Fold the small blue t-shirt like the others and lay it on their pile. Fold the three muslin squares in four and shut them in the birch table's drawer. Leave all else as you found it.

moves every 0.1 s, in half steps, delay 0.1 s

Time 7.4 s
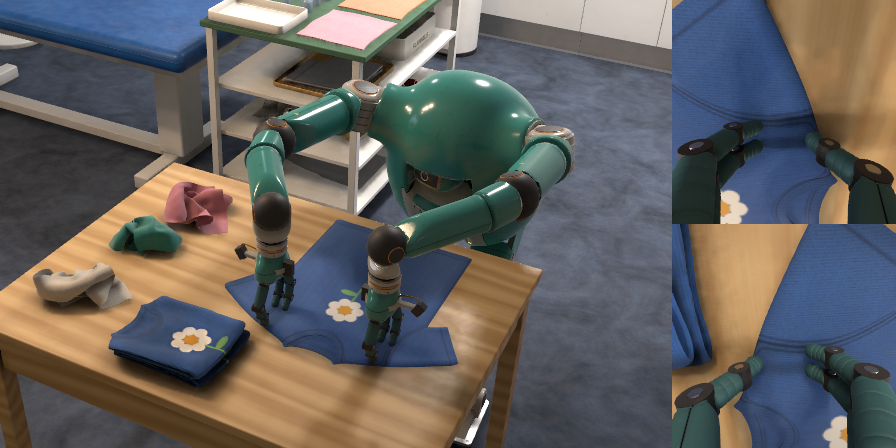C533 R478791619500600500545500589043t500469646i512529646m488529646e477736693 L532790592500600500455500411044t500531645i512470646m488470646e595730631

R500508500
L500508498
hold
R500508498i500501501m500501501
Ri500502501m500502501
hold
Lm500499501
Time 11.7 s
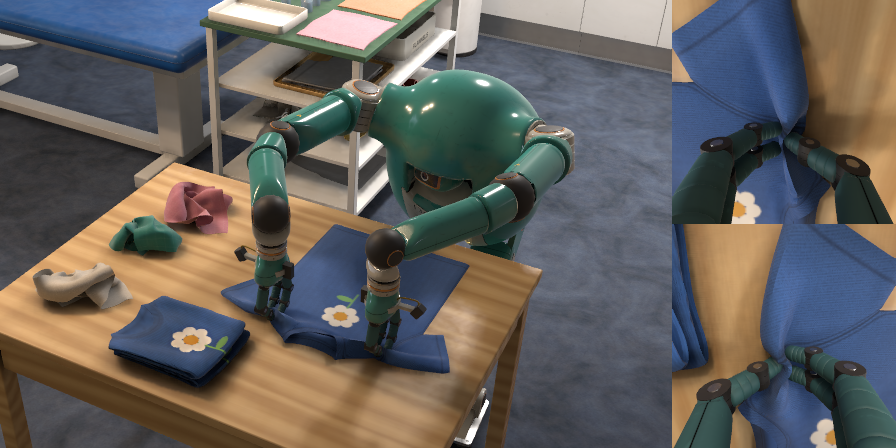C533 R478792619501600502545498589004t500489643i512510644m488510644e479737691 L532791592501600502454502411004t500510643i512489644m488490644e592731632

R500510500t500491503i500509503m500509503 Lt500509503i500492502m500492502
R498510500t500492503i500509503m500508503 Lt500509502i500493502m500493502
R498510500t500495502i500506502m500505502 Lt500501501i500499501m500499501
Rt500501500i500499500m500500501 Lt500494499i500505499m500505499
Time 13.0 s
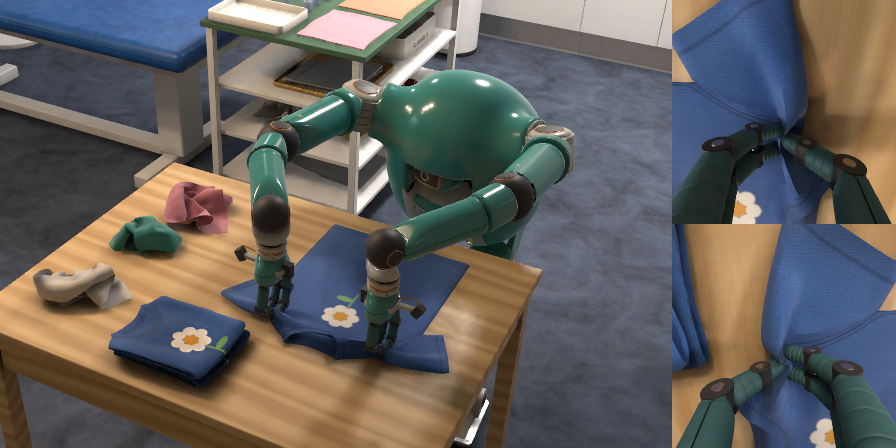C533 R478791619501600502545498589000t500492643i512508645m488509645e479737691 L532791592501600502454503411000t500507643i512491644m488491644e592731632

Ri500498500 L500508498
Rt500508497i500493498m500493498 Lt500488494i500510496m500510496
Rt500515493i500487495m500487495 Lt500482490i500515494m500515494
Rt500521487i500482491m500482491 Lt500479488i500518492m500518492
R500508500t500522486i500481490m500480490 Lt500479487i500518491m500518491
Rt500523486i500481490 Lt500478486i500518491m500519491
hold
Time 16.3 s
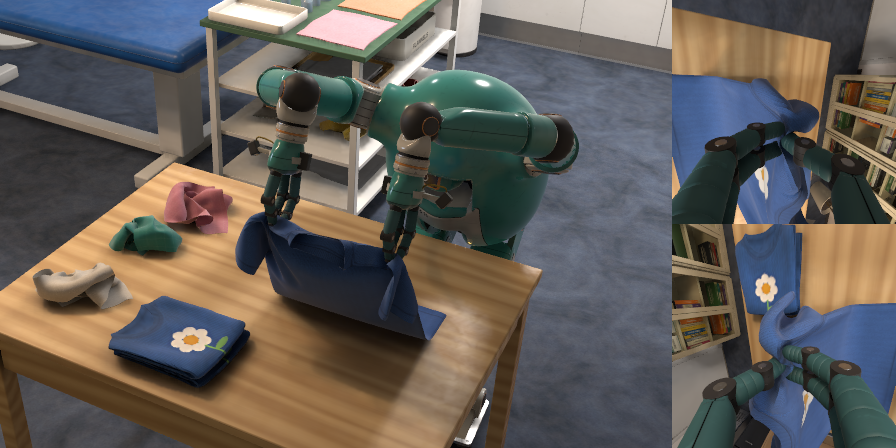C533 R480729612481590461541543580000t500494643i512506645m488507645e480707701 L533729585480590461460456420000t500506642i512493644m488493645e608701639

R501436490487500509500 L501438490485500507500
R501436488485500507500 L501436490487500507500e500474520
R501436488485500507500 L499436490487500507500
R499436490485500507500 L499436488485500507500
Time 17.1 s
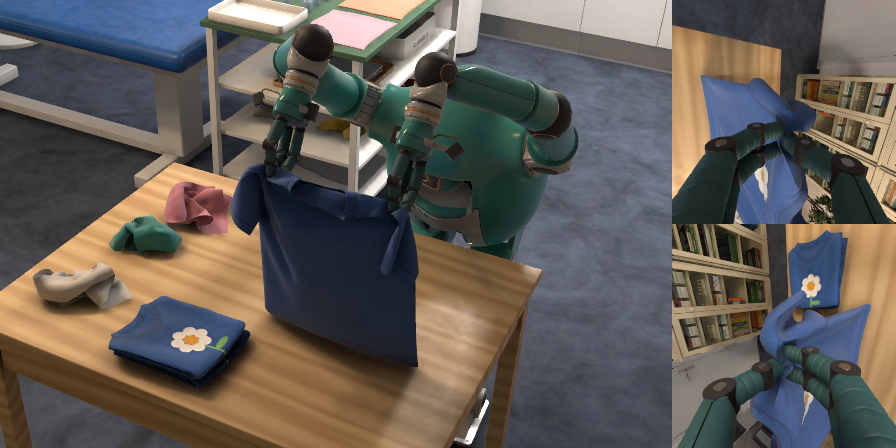C533 R480701607471577444535563569000t500494643i512506645m488507645e491697701 L533701579471577443465436431000t500506642i512493644m488493645e606692646

R499466492490500505500 L499464492490500505500
R500482496 L500480496
R500494498
hold
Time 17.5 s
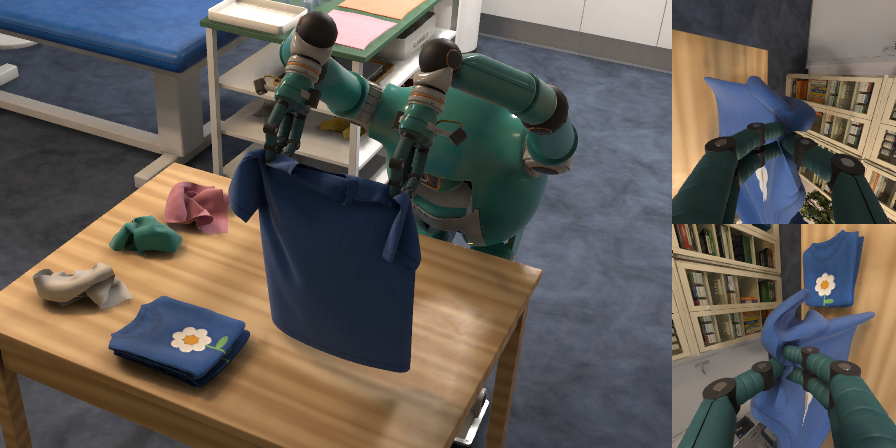C533 R480696606470574441533567567000t500494643i512506645m488507645e493695701 L533696578470574440467433434000t500506642i512493644m488493645e605691647

hold
hold
hold
hold
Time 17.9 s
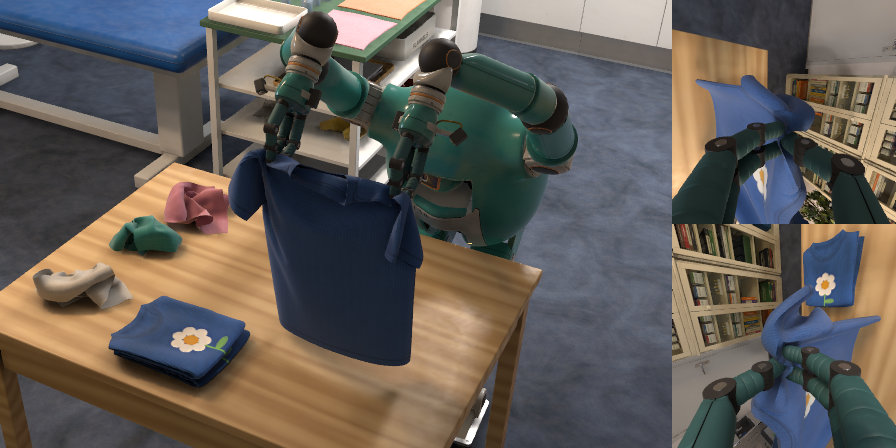C533 R480696606470574440533567566000t500494643i512506645m488507645e493695701 L533696578470574440467433434000t500506642i512493644m488493645e605691647

hold
hold
hold
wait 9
R498506496498500500500 L498508496498500500500
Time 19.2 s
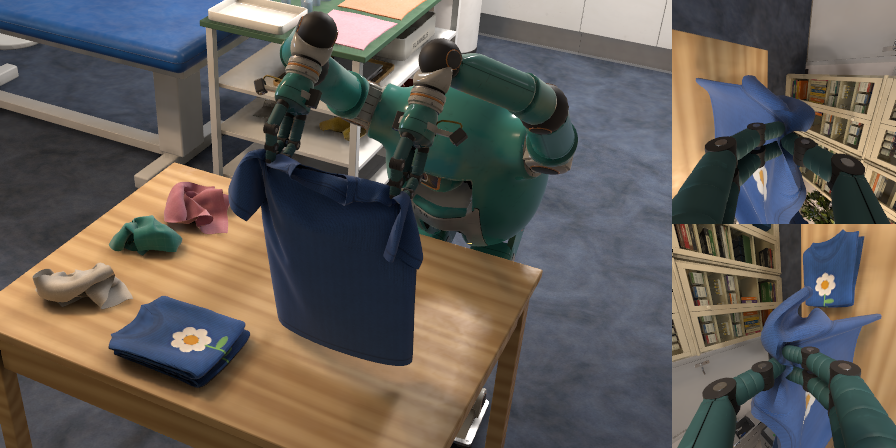C533 R480696606470574441533567566000t500494643i512506645m488507645e493695701 L533696578470574440467433434000t500506642i512493644m488493645e605691647

R495514492496500500500 L495516492496500502500
R495522492492500503500 L495524490494500503500e524516480
R498526498490500505500 L500526496492500505500e534520471
R505530512492500503500 L505528512494500504500e546522470
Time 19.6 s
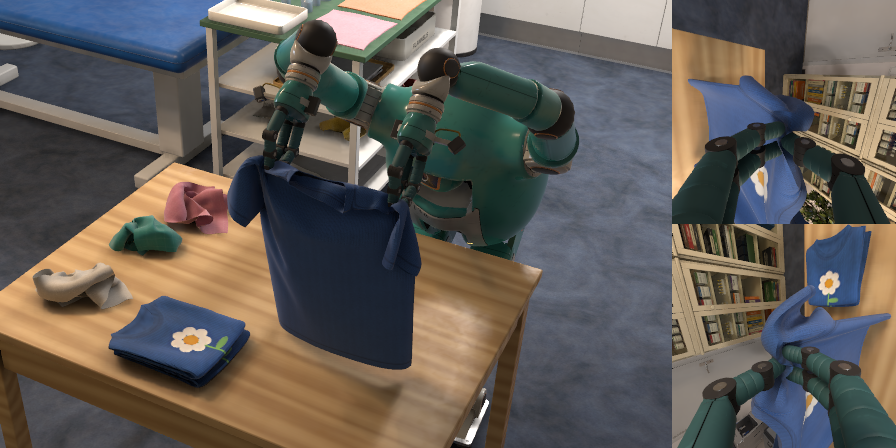C533 R479699604468571438532570564000t500494643i512506645m488507645e489697702 L532700577469572438468430436000t500506642i512493644m488493645e608693645

R512530523494500503500 L512528525494500504500e550518474
R519528535496500502500 L517528535494500503500e552520475
R522530540496498500500 L522530540496500502500e548524476
R519530538498498500500e463502537 L522530540e542524480
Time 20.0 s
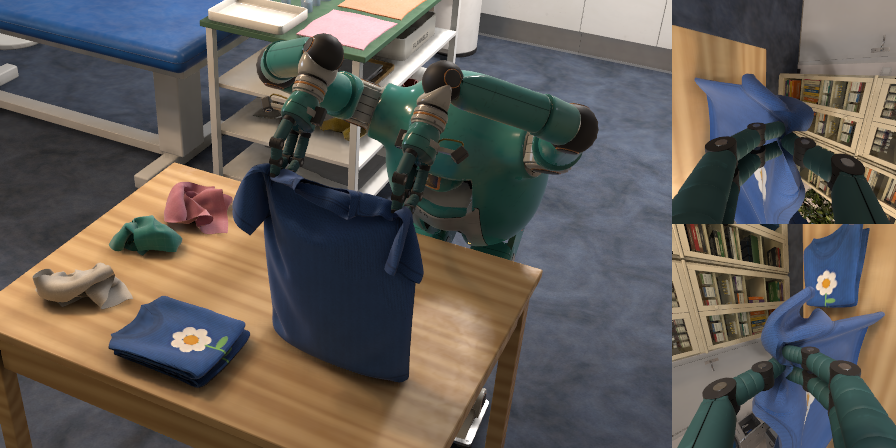C533 R482706610466568434531574560000t500494643i512506645m488507645e478700708 L535706582467568434470426439000t500506642i512493644m488493645e619697639

R517534537500500500500 L519534537500500500500
R519534537 L519534535
R519538537 L519536535
R519538537 L519538537
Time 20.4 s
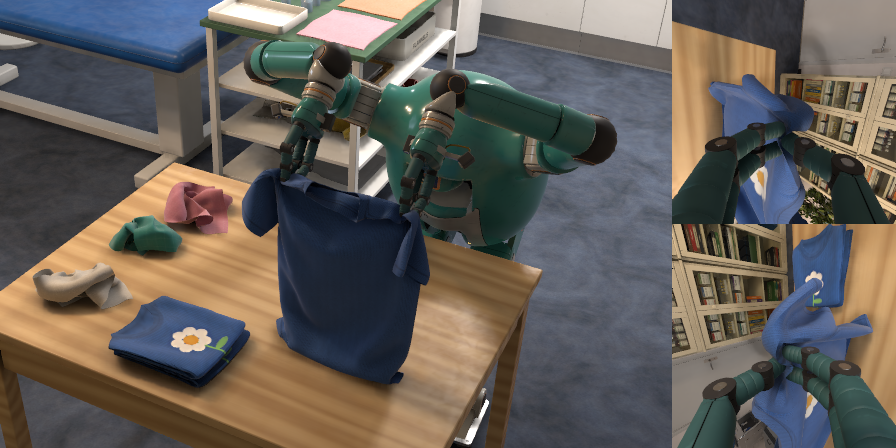C533 R487714619466567434530574559000t500494643i512506645m488507645e470701716 L540714591467567434470426440000t500506642i512493644m488493645e629702635

R519540537 L519540538
R517542537 L519542538
R517542539 L521542536
R519542538 L521542536
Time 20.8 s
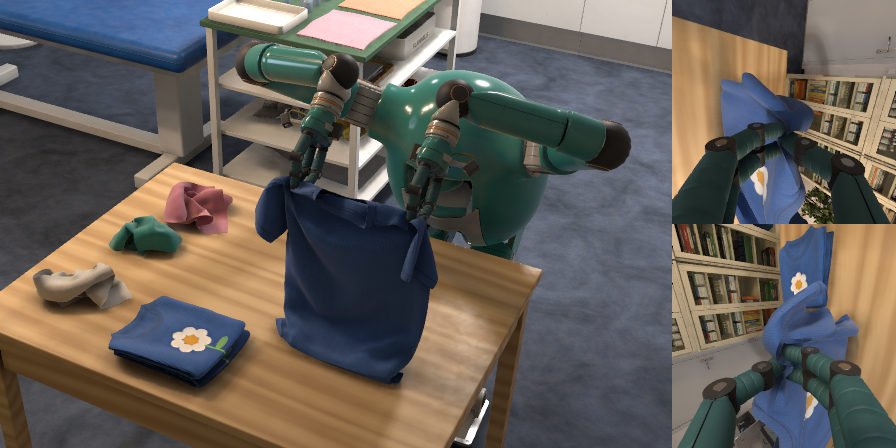C533 R490723627466567434530575559000t500494643i512506645m488507645e465704721 L544723600467567434470426440000t500506642i512493644m488493645e635704634

R519542537 L519540538
R519540537504500498500 L519540537504500498500
R517540537508500495500 L519540535506500497500
R517540537510500495500e495500510 L519538535510500495500
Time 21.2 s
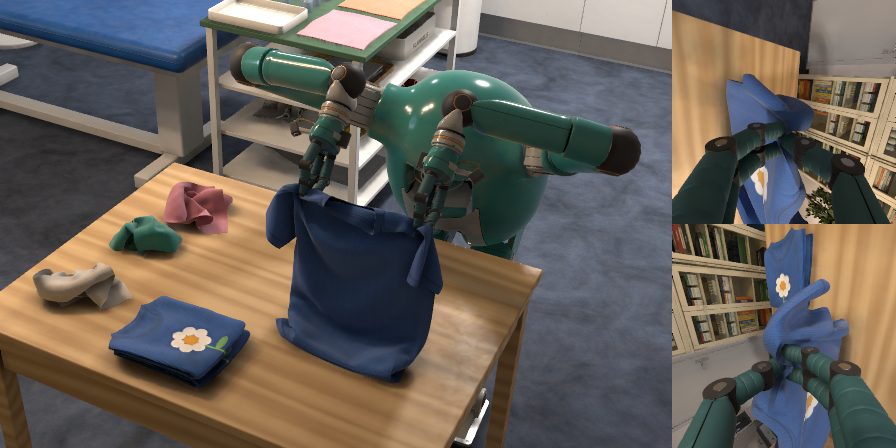C533 R495732635467569435531573561000t500494643i512506645m488507645e462706724 L548732608467568435470427439000t500506642i512493644m488493645e640706634

R517538535512500495500 L519538537511500493500
R519538535513500493500 L517540537513500493500e508500501
R519540535513500493500 L517540535513500493500
R517538535513500493500 L519538535513500493500
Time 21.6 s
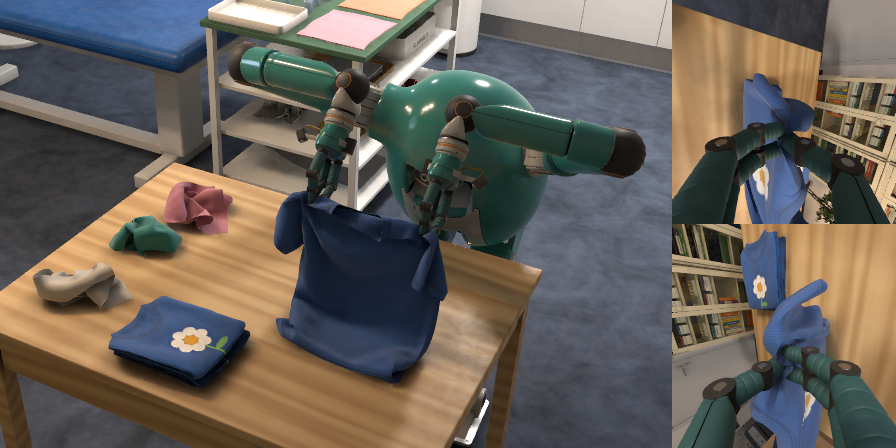C533 R499740643470575441534566567000t500494643i512506645m488507645e461706725 L552740615470575441466434433000t500506642i512493644m488493645e642707634

R517538535513500493500 L519538535513500493500
R517540535513500493500 L519540535513500493500
R517540535514500495500 L517540535513500493500
R517540535514500495500 L517540535511500493500
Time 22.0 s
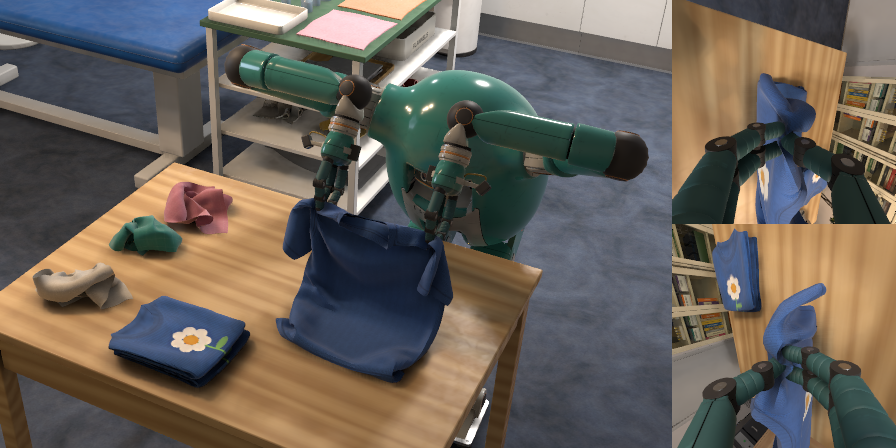C533 R502749650474582449537558573000t500494643i512506645m488507645e460708726 L556749623474582449463443427000t500506642i512493644m488493645e643708633

R517540535511500493500 L517538533511500493500
R514532527509500493500 L514530527510500495500
R510522519508500495500 L512522519508500497500
R507512509 L507512509
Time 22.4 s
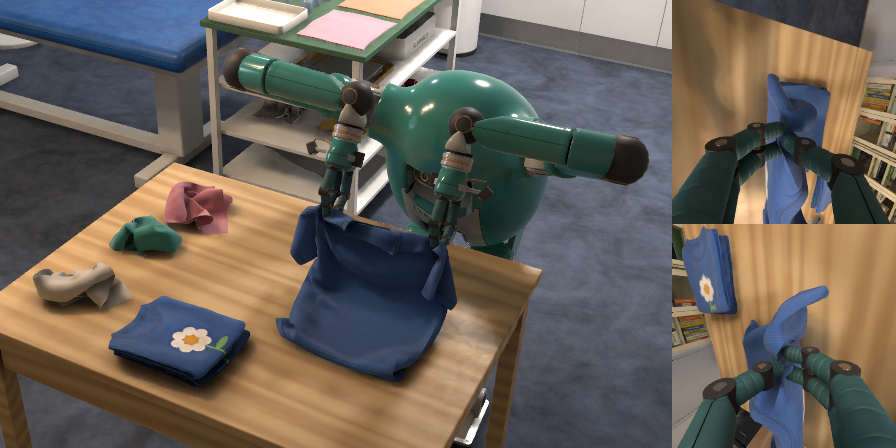C533 R505756656477586455539551577000t500494643i512506645m488507645e459710726 L559756629477586455461449423000t500506642i512493644m488493645e643710633

R502504504502500500500 L502504504502500498500
hold
hold
hold
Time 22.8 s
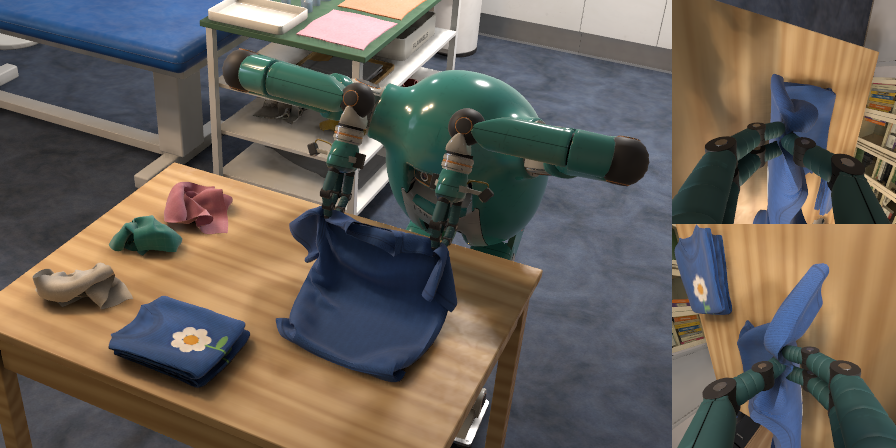C533 R506756657478587455539550577000t500494643i512506645m488507645e459710726 L559756630478587455461450423000t500506642i512493644m488493645e643710633

hold
hold
hold
hold
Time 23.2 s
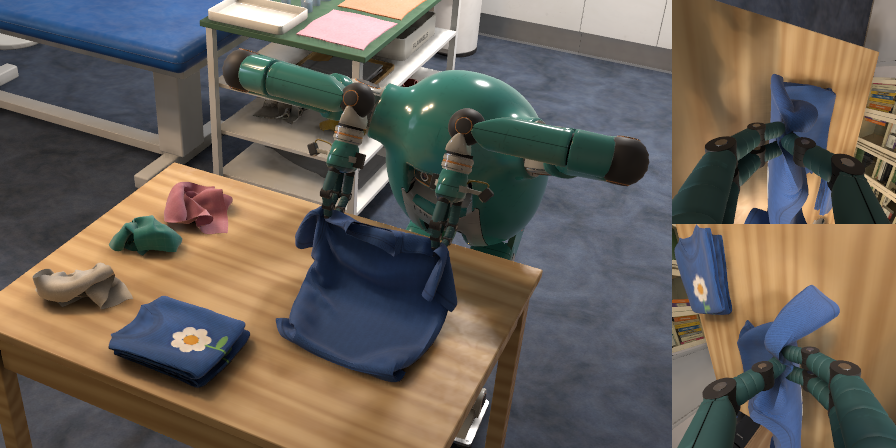C533 R506756657478587455539550577000t500494643i512506645m488507645e459710726 L559756630478587455461450423000t500506642i512493644m488493645e643710633

hold
hold
hold
hold
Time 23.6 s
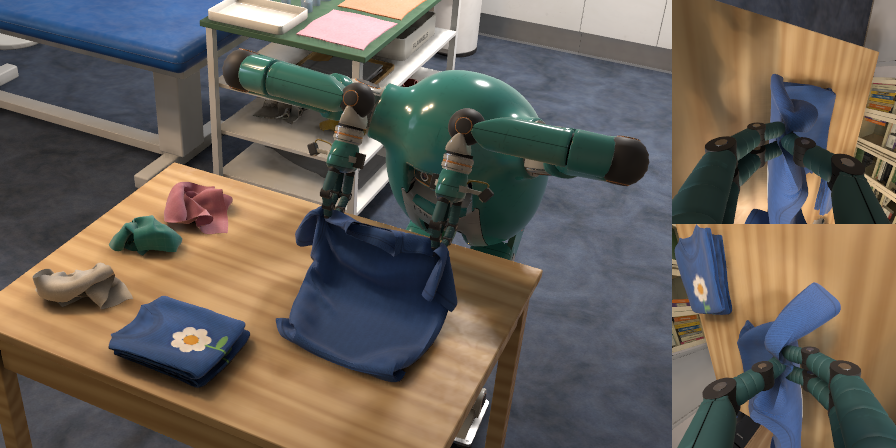C533 R506756657478587455539550577000t500494643i512506645m488507645e459710726 L559756630478587455461450423000t500506642i512493644m488493645e643710633

hold
hold
R503500508506500497500e502492504 L503502508506500497500
R506502520512500495500 L506502518512500495500e498492504
R509504529515500493500 L509504529517500492500
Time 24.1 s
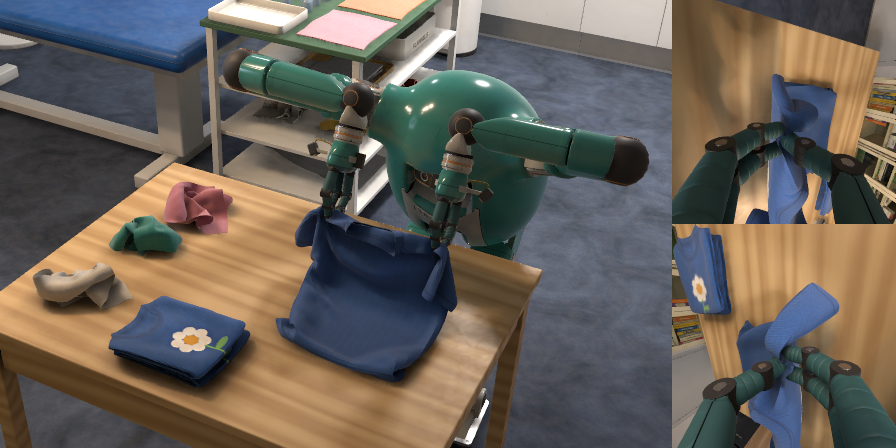C533 R506757658478588457540548578000t500494643i512506645m488507645e459709726 L560757630479588457460452422000t500505642i512493644m488493645e643710633

R509506537521500490500 L509506537521500490500
R511508539523500488500 L512508541523500488500
R511508539523500488500 L512508541523500488500
R511510539523500488500 L513510539523500488500
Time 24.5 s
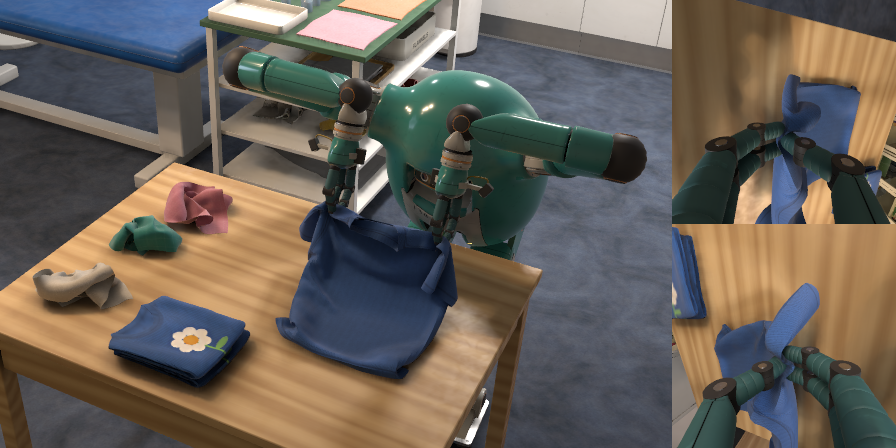C533 R509758666486595472543532585000t500494643i512506645m488507645e458710727 L562758639486595472457469415000t500505642i512493644m488493645e641709633

R513512539523500488500 L513512539521500488500
R513514539523500488500 L513514539521500488500
R511516537521500490500 L513516537521500490500
R511514531517500492500 L511514529517500492500
